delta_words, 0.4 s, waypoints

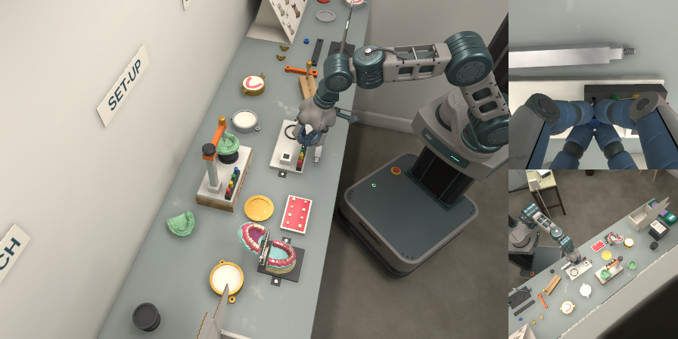R 152 873 735, -19 98 3, -86 -15 -49, 6, tips 0 -13 157, 14 0 157, 0 12 158, -11 0 157. Base. Camera 947, 0 82 58, 100 0 0

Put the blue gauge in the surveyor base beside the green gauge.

R right 1 down 2 tipaway 0 close 6t500511494i486500492m502483490r514500493
